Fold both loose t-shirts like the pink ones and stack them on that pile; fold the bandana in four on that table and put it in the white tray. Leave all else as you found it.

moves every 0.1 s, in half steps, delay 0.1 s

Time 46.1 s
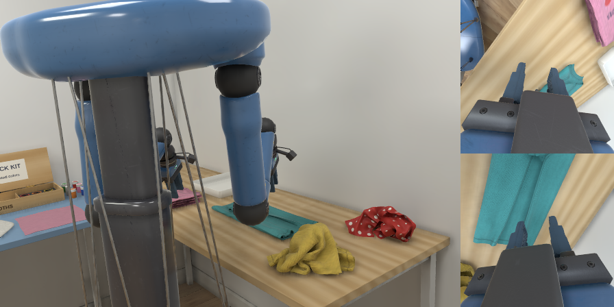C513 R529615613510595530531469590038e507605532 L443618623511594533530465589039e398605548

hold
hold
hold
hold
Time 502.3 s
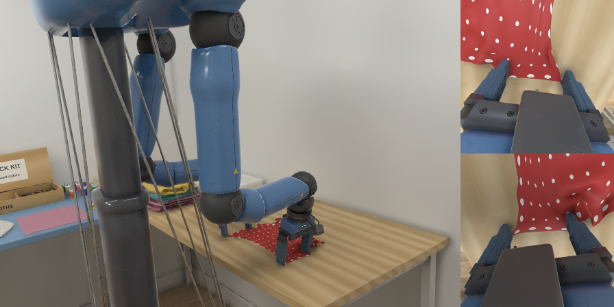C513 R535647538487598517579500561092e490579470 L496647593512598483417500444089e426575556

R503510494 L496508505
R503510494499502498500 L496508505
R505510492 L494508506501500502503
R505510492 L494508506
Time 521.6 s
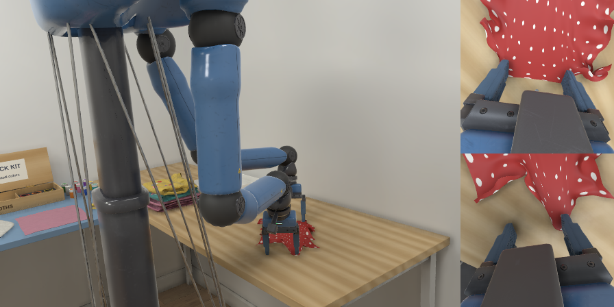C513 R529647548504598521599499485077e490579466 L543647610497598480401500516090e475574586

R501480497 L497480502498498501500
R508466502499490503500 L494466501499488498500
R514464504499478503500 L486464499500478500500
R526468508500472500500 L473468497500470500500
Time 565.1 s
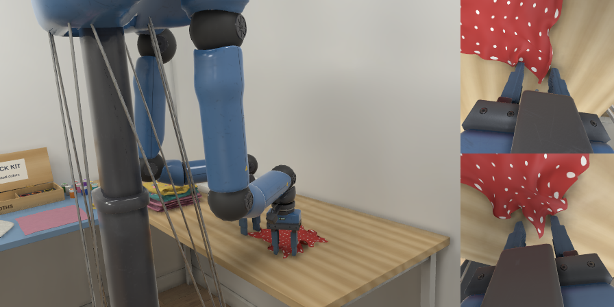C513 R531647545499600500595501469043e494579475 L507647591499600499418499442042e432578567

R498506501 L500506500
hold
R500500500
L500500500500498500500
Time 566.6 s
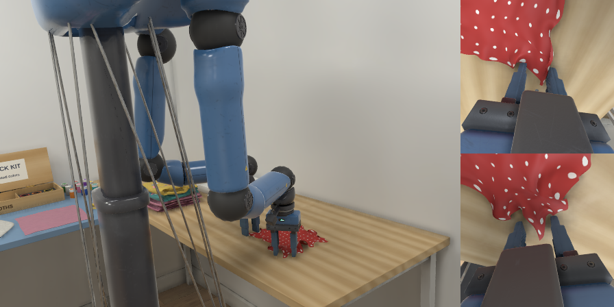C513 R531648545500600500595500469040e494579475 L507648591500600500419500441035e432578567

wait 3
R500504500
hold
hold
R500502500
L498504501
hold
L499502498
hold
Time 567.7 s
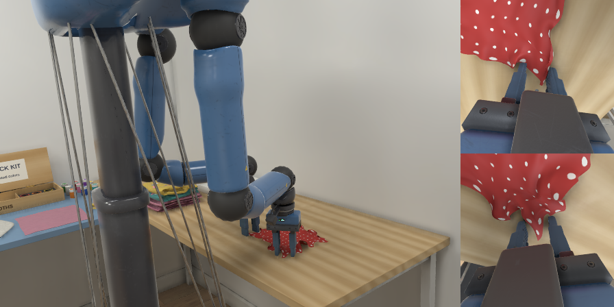C513 R531648545500600500595500469036e494579475 L507648591500600500419500441035e432578567

R500504500
hold
R499502498
hold
L498504501
R500504500
L498502501
hold
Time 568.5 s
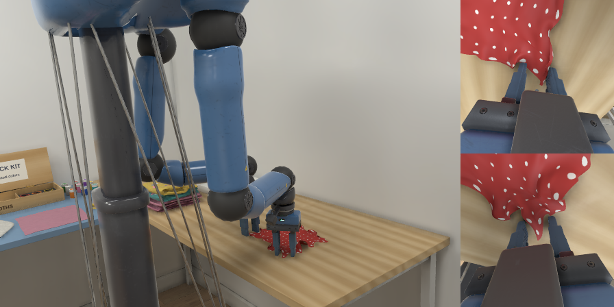C513 R531648545500600500595500469036e494579475 L507648590500600500419500441035e431578567

R500502500
L500504500
R500504500
hold
R500504500501500502493 L500502500500500500490
R500502500 L500502500498500501490
R500502500498500501500 L500504500498500501490
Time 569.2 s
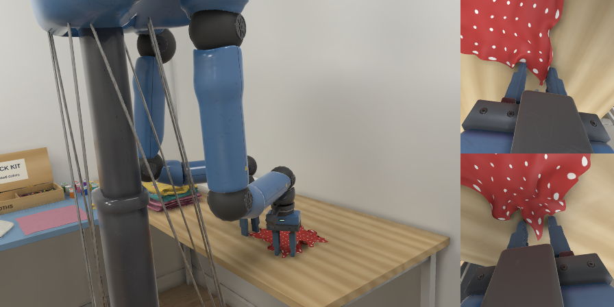C513 R531648545500600501595500469036e494579474 L507648590500600500419500441035e431578567

hold
L498504501501500502503
hold
R500504500 L500502500
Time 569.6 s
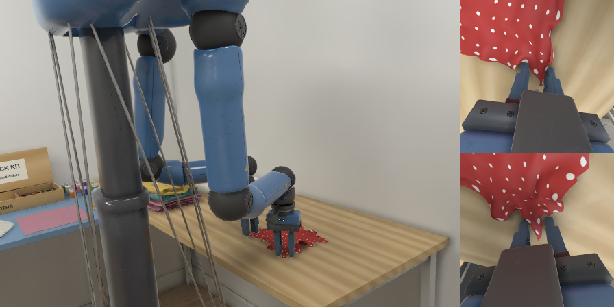C513 R531648545500600500595500469030e494579475 L507648591500600499419500441028e431578567

hold
L500504500
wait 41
R498502501501500502490 L500504500500502500490
R498504501501500502490 L500504500500502500490
R500504500500500500490 L500504500498500501490
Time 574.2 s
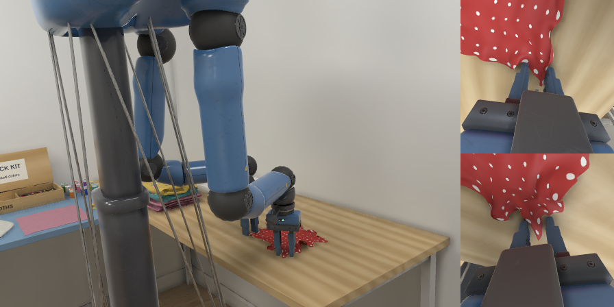C513 R531648545500600501595500469030e494579475 L507648590500600500419500442028e431578567

hold
hold
hold
R499504498499500503492 L498504501501500502493
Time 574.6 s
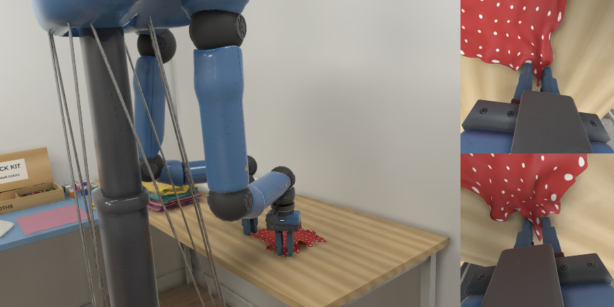C513 R531648545500600501595500469020e494579474 L507648591500600499419500442018e432578567

hold
hold
hold
R499504498498500501503
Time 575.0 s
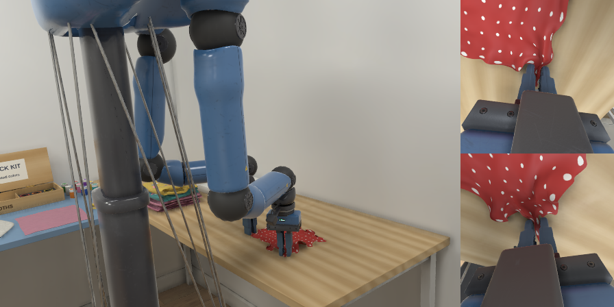C513 R531648545500600501595500469012e494579475 L507648591500600500419500442011e432578567

hold
R497504499500500500496 L500504500500500500496
hold
L497504499498500501496
hold
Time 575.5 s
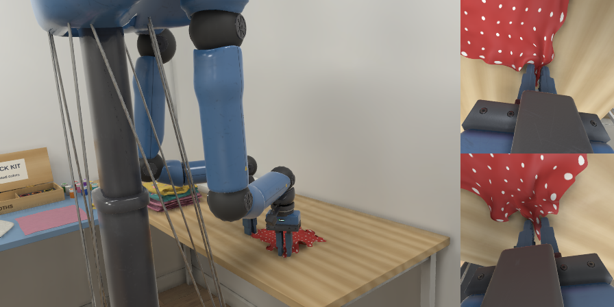C513 R531648545500600501595500469015e494579474 L507648591500600500419500442011e431578567

L500504500501500502500
R500504500498500501503 L500504500501500502503
R500504500498500501495 L500504500500500500495
hold
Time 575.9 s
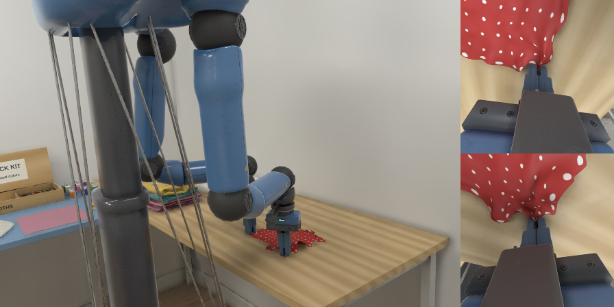C513 R531648545500600500595500469005e494579474 L507648591500600500419500442005e432578567

hold
hold
hold
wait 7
R500498500498494504500 L500498500499502503500
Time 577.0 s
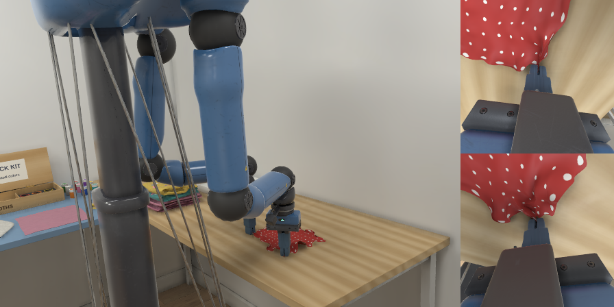C513 R531648545500600500595500469002e494579475 L507648591500600499419500442002e432578567

R502490499497486506500 L500490500497504506500
R504480502495478508500 L504480502495504508500
R506476503493474509500 L508474505495506508500
R510474506494472510500 L513472506493506509500
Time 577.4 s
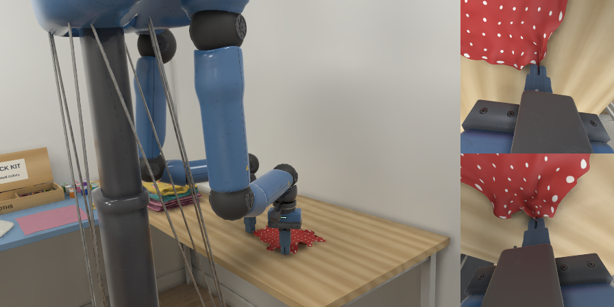C513 R531646545496600498598503478002e495579476 L507646591497600497418496444002e434578567

R512474509495472512500 L514472508493506509500
R515474510497472511500 L518474510493508509500
R518478510496472509500 L521476511493508509500
R522480513497472511500 L523478512492506510500
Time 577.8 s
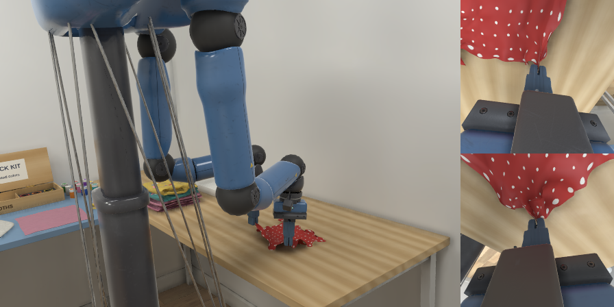C513 R534640547489599493599511499002e499579482 L510640592490599493415488449002e441579570

R523482515497472511500 L526480513492506510500
R524484514497472511500 L527484514493506509500
R525486515497474511500 L528486516493506509500
R526490517498474513500 L528490516493506509500
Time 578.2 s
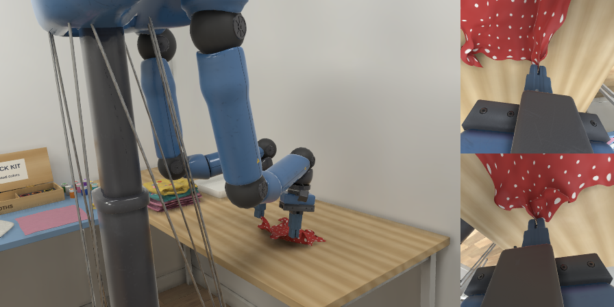C513 R539636550483598488596519520002e505577490 L516636595483598488414479454002e451579573

R525494515500474512500 L528494516492506507500
R524496514500478512500 L527496514494506506500
R521498511501482509500 L523498512494506506500
R515498510501486506500 L517498509
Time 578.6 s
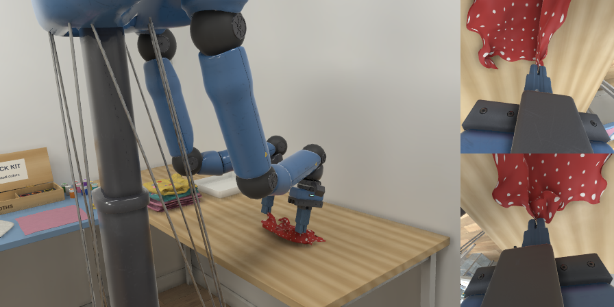C513 R544635553477596483588528538002e511575498 L522634599477596484413472459002e462578578

R511498507500490504500 L510498506497502502500
R504498502499494503500 L505498501
hold
R500500500
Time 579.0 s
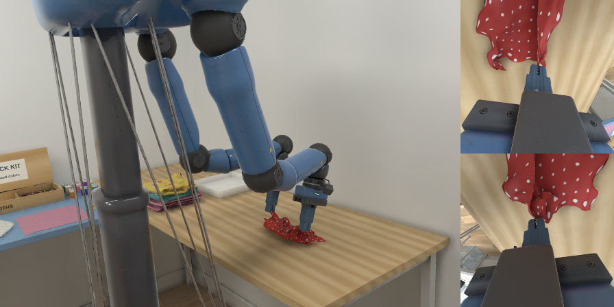C513 R547634555474595481584531545002e514573502 L525634600474595482413469461002e466577580

hold
hold
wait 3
R501500497 L499500503
R502500496500498500500 L499500505501498502500
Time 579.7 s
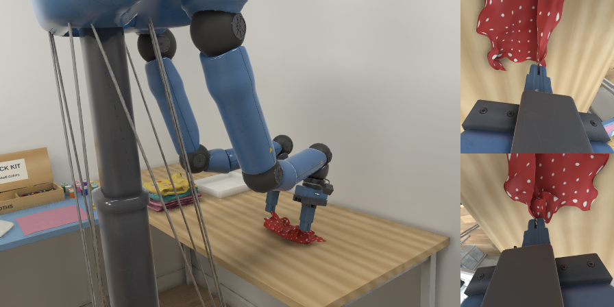C513 R547634555474595481584531545002e515573502 L525634600475595482413469461002e466577580

R507500496499496503500 L500500507499496503500
R509500495500494504500 L499500510499496503500
R510500494 L498500513500496504500
R509500492501496502500 L498500513500494504500
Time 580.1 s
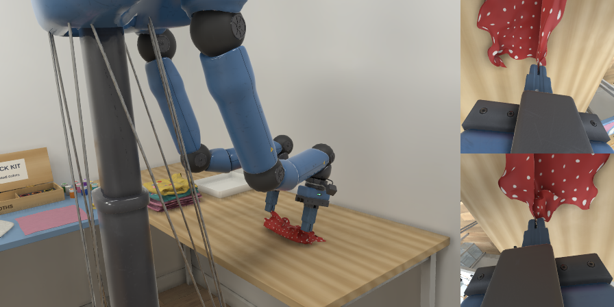C513 R549635554473594481582533547002e515572502 L525634602473594481415468459002e467577581

R509498492499494503500 L500498512499494503500
R508498493499494503500 L499498510499496503500
R509500495499496503500 L498500508501496502500
R507500496 L498500508501496502500
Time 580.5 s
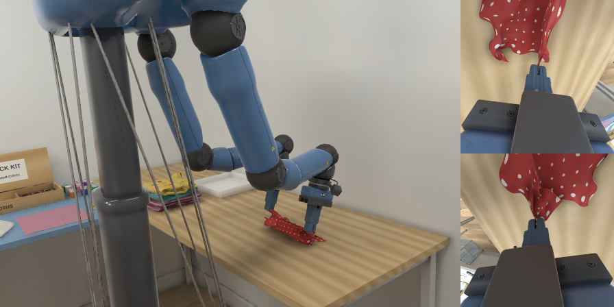C513 R551634552472594480579535550002e517572502 L524634605472594480417465456002e469576582

R505498497501498502500 L500500507499498503500
R502500496 L500500504
R501500497500498500500
hold
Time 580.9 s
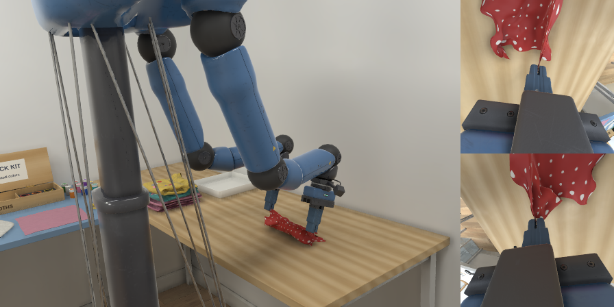C513 R552635552471594480578535551002e518572503 L524634606471593479418464455002e470576583

hold
R500500500
hold
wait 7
R505500501501496502500 L505500504
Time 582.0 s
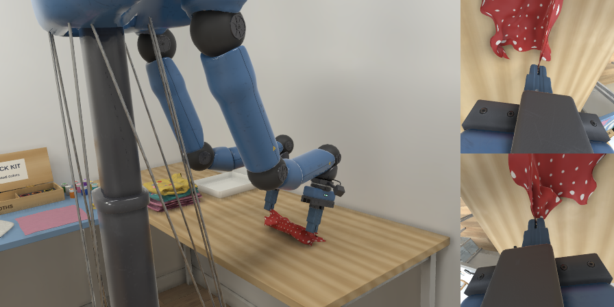C513 R552635552472594479578535551002e518572503 L524634606471593479418464455002e470576583

R512502505502492503500 L509502507498502501500
R517506509503490505500 L513504511497504502500
R522508513503486505500 L516508511495504503500
R522508513505484504500 L519510512495504503500
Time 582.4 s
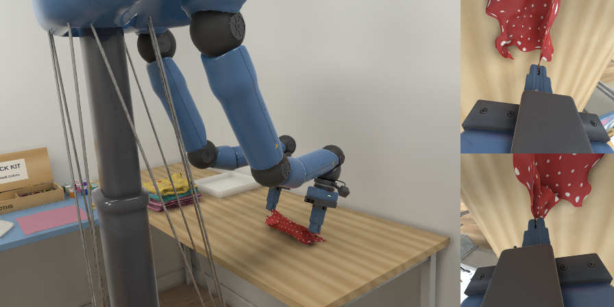C513 R555635553470593479574537557002e520570505 L527635608470593478418463457002e472575584

R519510512505484504500 L519510512497506502500
R517512513505484504500 L518510510497508502500
R517510513505482504500 L517512509496508500500
R515512514506482503500 L518516508496508500500
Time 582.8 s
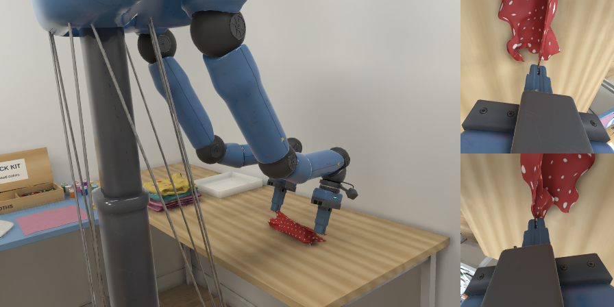C513 R558638556469593478566537566002e525567510 L530637610467591477417460462002e479572588

R514516512506484503500 L519518505496508498500
R513518513505484504500 L518518503496508498500
R509518511505484504500 L513518499496508498500
R503518510505488501500 L512516497497508499500
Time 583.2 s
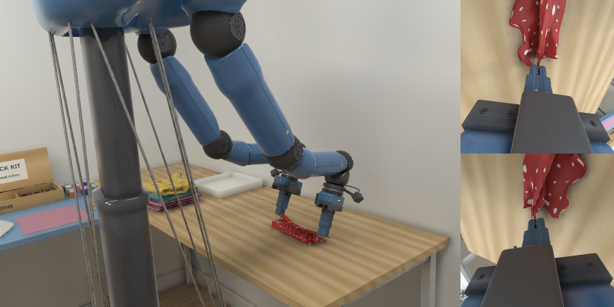C513 R562642559469592478554536576002e529562514 L535641611466591476414459469002e485569591

R501516509504490500500 L509516495497506499500
R500512507503492501500 L507510496499504498500
R499508505 L504508495499504498500
hold
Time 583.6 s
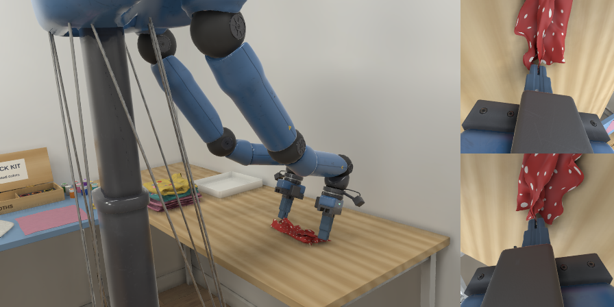C513 R562645561470593478548535580002e532560518 L537645610466591476412460474002e488567592

R498502501
hold
hold
hold
hold
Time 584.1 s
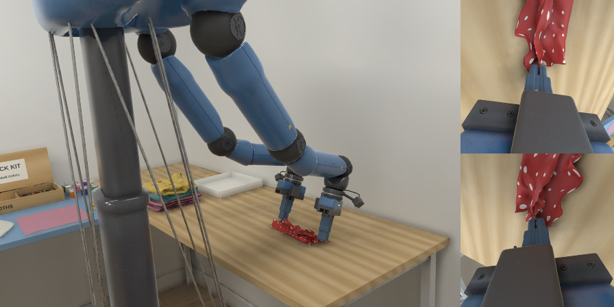C513 R562646561470593478548535580002e532559518 L537645610466591476412460474002e488567592

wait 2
R501498502502502496500 L500500500504498495500
R501498502505508492500 L501500497508494490500
R498498504506514487500 L500500496512490488500
R499496505508518482500 L501500495514486485500
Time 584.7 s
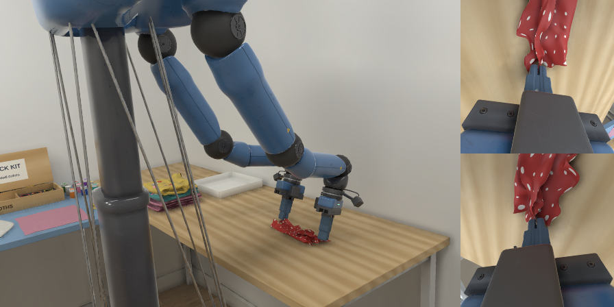C513 R562645561473594482553531579002e530561516 L537645610470593478411465470002e485569590

R500498507509518481500 L501502495517484481500
R500500507511518479500 L501502495517484481500
R500500507511520479500 L502500496517486481500
R500502507509520481500 L502500496518486483500
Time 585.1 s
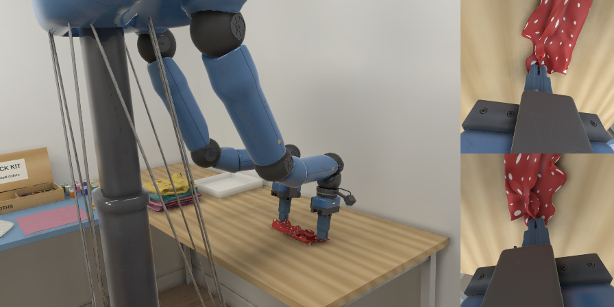C513 R562645563486599492568516572002e522568509 L537645609486598488412482456002e475574585

R501504509509518483500 L502504496514486485500
R501506506507514484500 L502508496512488486500
R500506504505510488500 L502508499510492489500
R499506503505508492500 L502504499508494493500
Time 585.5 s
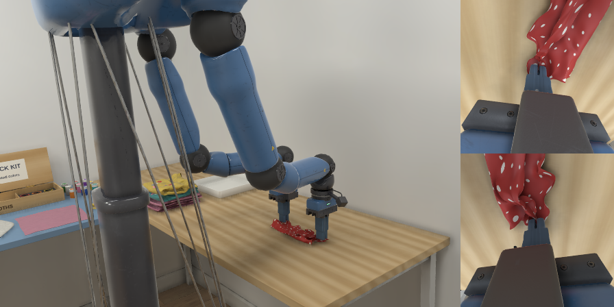C513 R562646564497600499577503563002e516572503 L538646608498600498416497446002e467577580

L500502500504496495500
hold
L500500500
hold
R500502500
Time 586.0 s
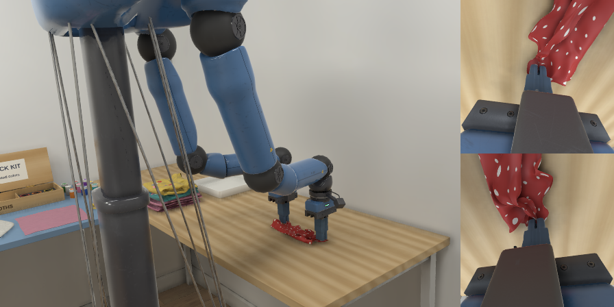C513 R562647565500600500579500561002e515573502 L538647608500600500417501445002e464577579

R498508501 L500504500
R497512499 L500508500
R498512501
R500510500
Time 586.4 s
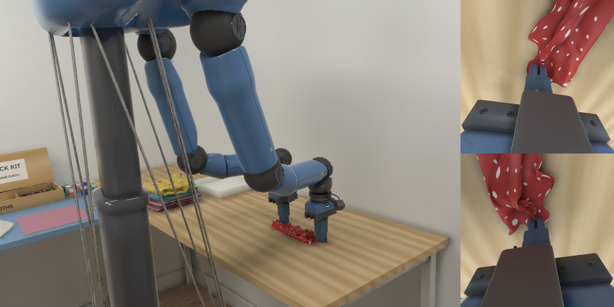C513 R562648565499600500579500562002e515573502 L538648608500600500417500445002e464577579

L502502499
R499508498 L503504501
R499506498 L501504502
L500504500
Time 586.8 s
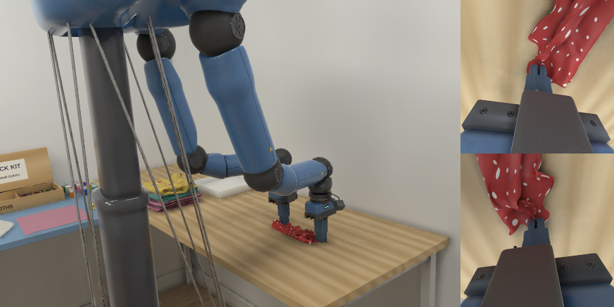C513 R562648565500600501579500562002e515572502 L538648608500600500417501445002e465577579

hold
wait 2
R501508497 L499506503
R502508496 L498506504
R505506492 L495506508
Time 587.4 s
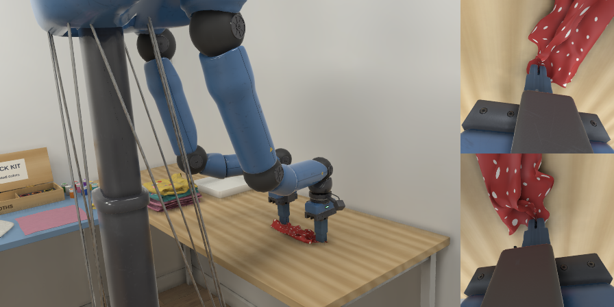C513 R562648565499600501579500562002e515572502 L538648608501600500417501445002e465577579

R507506489 L492506510
R507508489 L491506508
R507508489 L491506508
R507508489 L491506508
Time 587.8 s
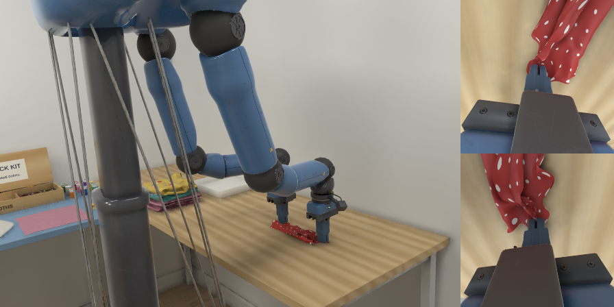C513 R563648564499600501579500562002e515573502 L537648610501600500417501445002e464577579

R507508489 L491506508
R506506490 L492506507
R504506491 L494506506
hold
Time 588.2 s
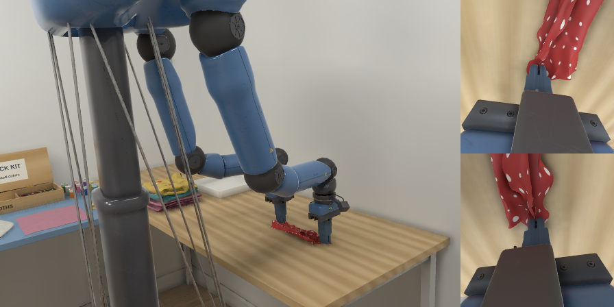C513 R564648562499600501579500562002e516573501 L536648611501600500417501445002e463578579

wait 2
R502508496 L497506502
R504508495 L495506503
R507508491 L494506506
R507508489 L492506510
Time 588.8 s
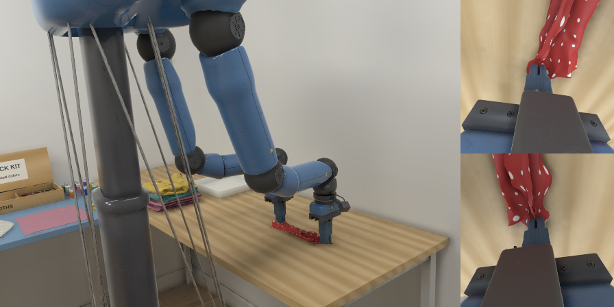C513 R565648562499600501579500562002e516573501 L535648612501600500417501445002e463578579

R509506488 L490506511
R509508488 L490508511
R509508488 L490506511
R509508488 L490506511
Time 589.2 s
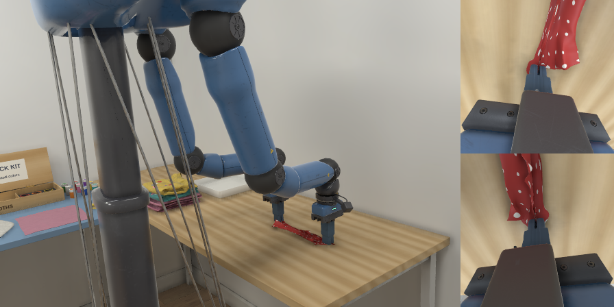C513 R566648560499600501579500562002e516573500 L534648613501600500417501445002e462578579

R509508488 L492508510
R508508490 L492508507
R505508492
hold
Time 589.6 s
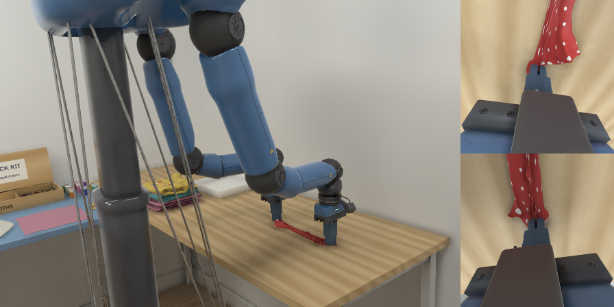C513 R568648558499600501579500562002e516573499 L532648615501600500417501445002e461578579

hold
L497508502
hold
R502508496 L497508502
R505508492 L496508505
R506508490 L492508507
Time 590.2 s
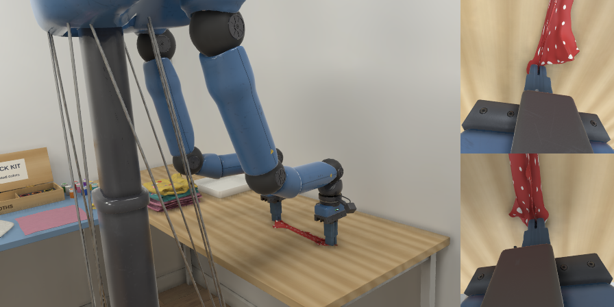C513 R568648558499600501579500562002e516573499 L532648615501600500417501445002e461578579

R507508489 L491508508
R507508489 L490508511
R509508488 L490508511
R509508488 L490508511
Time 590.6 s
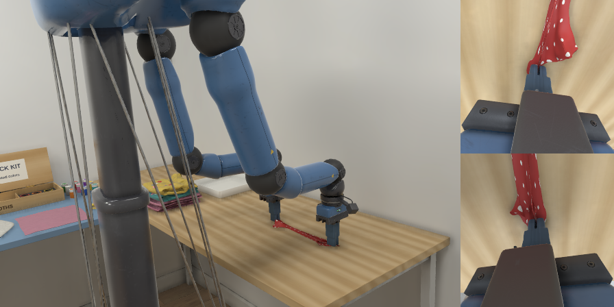C513 R569648556499600501579500562002e516573499 L531648617501600500417501445002e461578579

R509508488 L490508511
R509508488 L492508510
R507508489 L491508508
R504508491 L492508507
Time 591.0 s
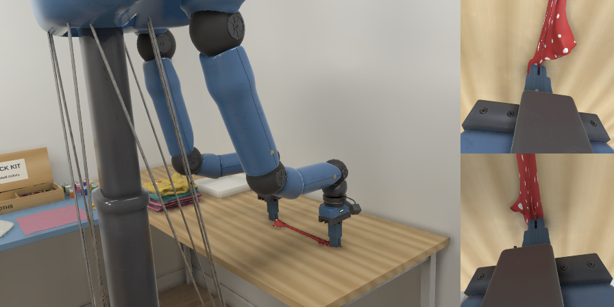C513 R571648555499600501579500562002e517573498 L529648619501600500417501445002e460578579

hold
hold
R501502495 L497504502
R501498495 L497498502
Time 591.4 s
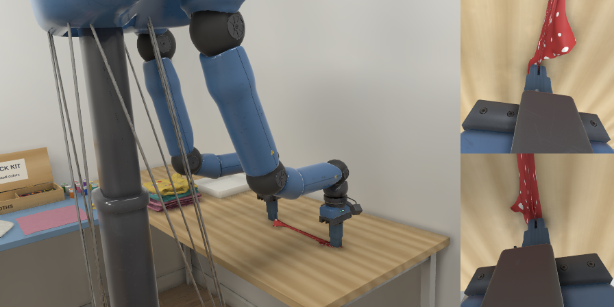C513 R571648554499600501579500562002e517574498 L529648619501600500417501445002e460578579

R502488499 L498490501
R500480500 L500480500
R498478501 L501476497
R498478501 L501478497
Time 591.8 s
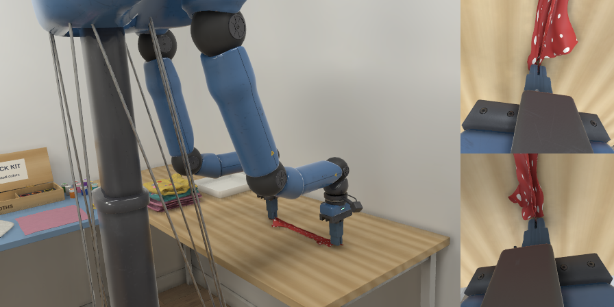C513 R571646554499600500579500562002e516574497 L529646619500600500417500445002e460578579

R498476501 L501478497
R498478501 L502478499
R499482503 L502482499
R499484503 L502484499
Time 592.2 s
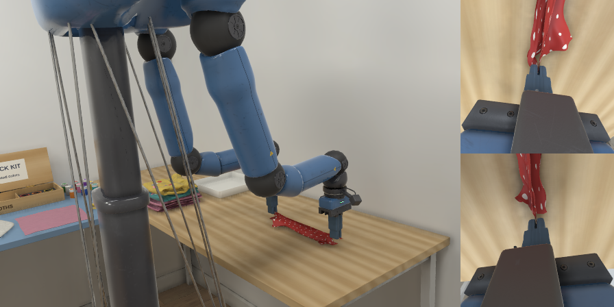C513 R571641554500600500579500562002e516574497 L529641619500600500417500445002e459578579

R499486503 L501486497
R498490501 L499490498
L500496500
hold
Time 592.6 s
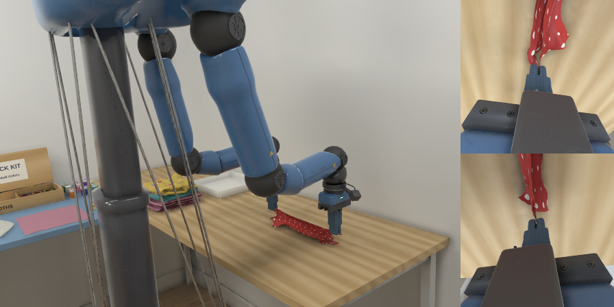C513 R571638555500600500579500562002e515574497 L529638618500600500417500445002e459578579

hold
hold
hold
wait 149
R500492500501502497500 L499492498502500499500
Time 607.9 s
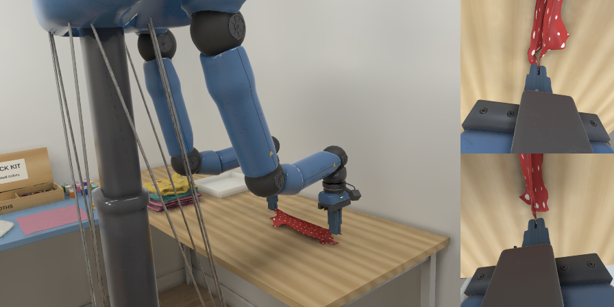C513 R570638555499600500579500562002e515574497 L529638618500600500417500445002e459578579

R498482501501502495500 L499482498502500496500
R496474500503500494500 L498474497504498495500
R496468500505500492500 L495468496505498492500
R496464500507502491500 L494464494505500492500
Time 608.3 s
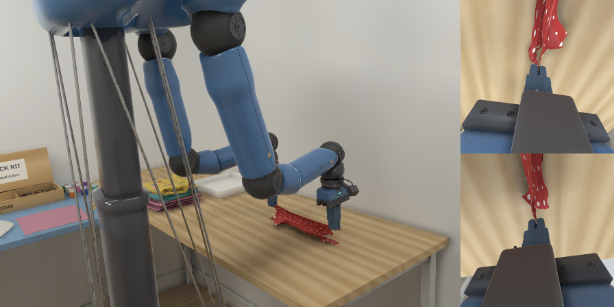C513 R570633555503600502579496561002e514575496 L529633618503600503417504444002e458578578

R497464502507502491500 L497464495505498492500
R496466500505502492500 L497466495505498492500
R497466502505502492500 L497466495505500492500
R497464502505502492500 L496464493507500491500
